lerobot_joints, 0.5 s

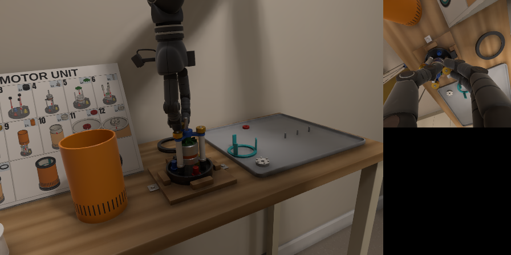R joints 93 25 -117 119 -66 -9 -128, 584 -60 136, 0 -1 -100, 63 -77 1, 9, tips 0 -22 176, 15 1 173, -15 19 178. Torso joints 914. Base. Camera 163 308 307, 68 -66 -32, -71 -70 -7
{"j1.pos": 93.3, "j2.pos": 24.9, "j3.pos": -117.1, "j4.pos": 118.9, "j5.pos": -66.5, "j6.pos": -9.5, "j7.pos": -127.9, "grip.pos": 6, "thumb_x.pos": 0.0, "thumb_y.pos": -21.9, "thumb_z.pos": 175.9, "index_x.pos": 15.2, "index_y.pos": 1.2, "index_z.pos": 172.9, "middle_x.pos": -15.2, "middle_y.pos": 18.5, "middle_z.pos": 177.7, "t1.pos": 914.2, "forward.pos": 0.0, "left.pos": 0.0, "turn_left.pos": 0.0}

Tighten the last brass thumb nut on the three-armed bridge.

{"j1.pos": 93.6, "j2.pos": 25.6, "j3.pos": -116.2, "j4.pos": 119.3, "j5.pos": -67.2, "j6.pos": -8.8, "j7.pos": -116.1, "grip.pos": 0, "thumb_x.pos": 0.0, "thumb_y.pos": 4.7, "thumb_z.pos": 164.8, "index_x.pos": 15.2, "index_y.pos": -11.8, "index_z.pos": 168.5, "middle_x.pos": -15.2, "middle_y.pos": -5.4, "middle_z.pos": 168.2, "t1.pos": 905.7, "forward.pos": 0.1, "left.pos": 0.0, "turn_left.pos": 0.0}
